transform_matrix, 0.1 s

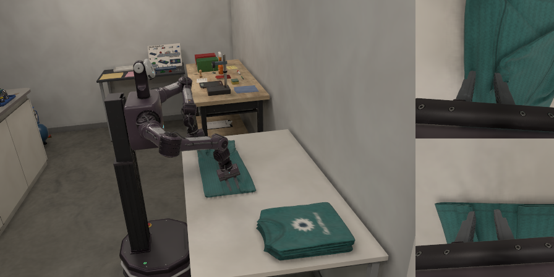R 482 -340 37, 26 0 -97, -97 0 -26, 30. L 351 157 42, 30 0 -95, 95 0 30, 30. Base. Camera 265 -1911 1048, 6 91 -41, 99 -10 -7
right matrix: -0.001 -0.966 0.259 0.482 -1.000 0.000 -0.003 -0.340 0.003 -0.259 -0.966 0.037; gripper: 0.030
left matrix: -0.001 0.953 0.304 0.351 1.000 0.001 0.000 0.157 -0.001 0.304 -0.953 0.042; gripper: 0.030
base: 0.000 0.000 0.000

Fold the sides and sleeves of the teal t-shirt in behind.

right matrix: -0.001 -0.966 0.258 0.479 -1.000 0.000 -0.002 -0.340 0.002 -0.258 -0.966 0.049
left matrix: -0.001 0.956 0.294 0.348 1.000 0.000 0.002 0.159 0.002 0.294 -0.956 0.053
